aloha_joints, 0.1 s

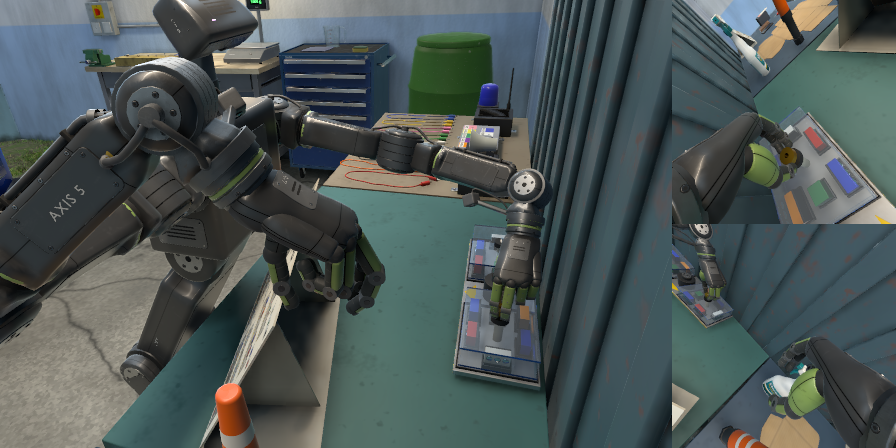R joints 131 83 -91 101 100 -91 6, 403 -420 382, 0 0 -100, 97 26 0, 46, tips 15 16 124, 24 77 126, 6 77 125, -10 40 66, -21 39 59. L joints 80 2 -75 32 108 -75 -72, 596 -20 97, 0 -1 -100, 10 99 -1, 21, tips 15 -28 125, 24 -65 125, 6 -64 126, -10 -43 56, -22 -42 51. Torso joints 464. Base. Camera 543 -759 660, -30 83 -48, 95 31 -5
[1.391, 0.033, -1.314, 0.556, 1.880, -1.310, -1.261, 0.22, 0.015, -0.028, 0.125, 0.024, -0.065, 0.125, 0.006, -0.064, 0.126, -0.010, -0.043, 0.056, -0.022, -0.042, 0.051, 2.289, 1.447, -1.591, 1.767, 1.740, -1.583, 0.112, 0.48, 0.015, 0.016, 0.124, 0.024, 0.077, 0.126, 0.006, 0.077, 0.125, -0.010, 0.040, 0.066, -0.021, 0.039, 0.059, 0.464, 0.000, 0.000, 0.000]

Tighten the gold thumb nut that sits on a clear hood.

[1.392, 0.118, -1.371, 0.731, 1.877, -1.192, -1.059, 0.28, 0.015, -0.024, 0.125, 0.024, -0.069, 0.125, 0.006, -0.068, 0.126, -0.010, -0.042, 0.057, -0.022, -0.042, 0.052, 2.290, 1.445, -1.590, 1.767, 1.741, -1.585, 0.113, 0.48, 0.015, 0.016, 0.124, 0.024, 0.077, 0.126, 0.006, 0.077, 0.125, -0.010, 0.040, 0.066, -0.021, 0.039, 0.060, 0.463, 0.000, 0.000, 0.000]
